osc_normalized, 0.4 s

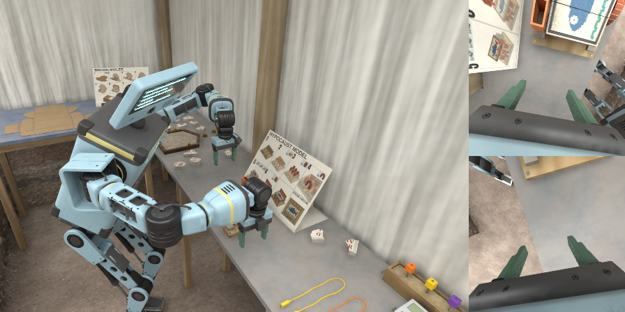R 589 -254 954, 0 0 -100, 82 57 0, 80. L 439 178 1015, 0 -1 -100, -82 -57 0, 80. Base. Camera 568 -1082 1738, -6 87 -48, 100 9 4

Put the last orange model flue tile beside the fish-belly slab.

[0.000, 0.000, 0.000, 0.000, 0.000, 0.000, -0.45, -0.035, 0.033, 0.000, 0.000, 0.000, 0.000, -0.46, 0.000, 0.000, 0.000]
